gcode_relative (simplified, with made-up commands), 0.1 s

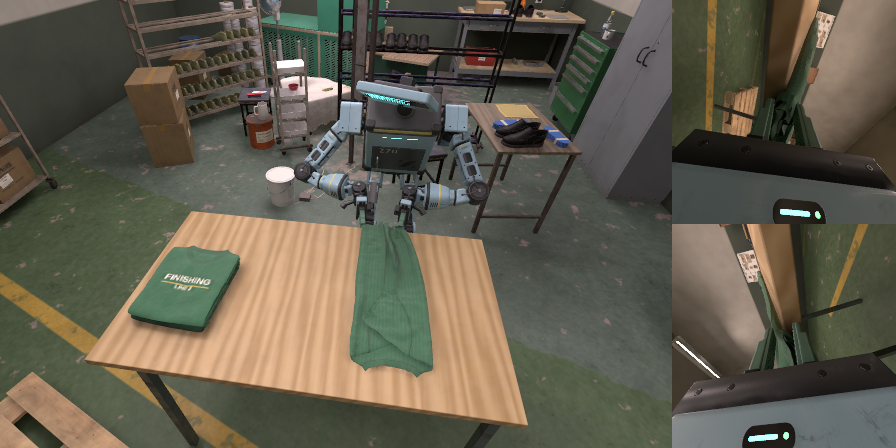R 529 -143 4, 97 15 -19, -19 -2 -98, 25. L 529 23 7, 96 -19 -18, 18 -3 98, 28. Base. Camera 1749 -118 1045, -75 -9 -65, -13 99 1

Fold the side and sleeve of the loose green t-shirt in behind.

T1 G91 G1 X0.0 Y0.0 Z0.0 A0.0 B0.0 C0.0 S21.6
T2 G91 G1 X0.0 Y0.0 Z0.0 A0.0 B0.0 C0.0 S24.7
